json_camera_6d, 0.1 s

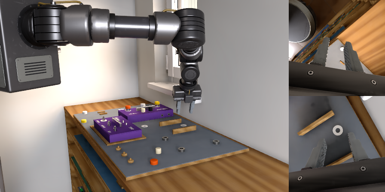R 172 62 1279, -1 79 62, 100 -5 8, 44. L -486 -151 1562, 4 98 21, 53 -19 83, 30. Base. Camera 420, -4 -98 -21
{"right": {"position": [0.172, 0.062, 1.279], "rotation": [-0.091, -0.615, 0.784, 0.996, -0.050, 0.077], "gripper": 0.044}, "left": {"position": [-0.486, -0.151, 1.562], "rotation": [-0.848, -0.079, 0.524, 0.528, -0.193, 0.827], "gripper": 0.030}, "base": [0.000, 0.000, 0.000]}

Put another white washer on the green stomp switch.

{"right": {"position": [0.172, 0.072, 1.288], "rotation": [-0.092, -0.614, 0.784, 0.996, -0.050, 0.078], "gripper": 0.044}, "left": {"position": [-0.486, -0.151, 1.562], "rotation": [-0.848, -0.079, 0.524, 0.528, -0.193, 0.827], "gripper": 0.030}, "base": [0.000, 0.000, 0.000]}
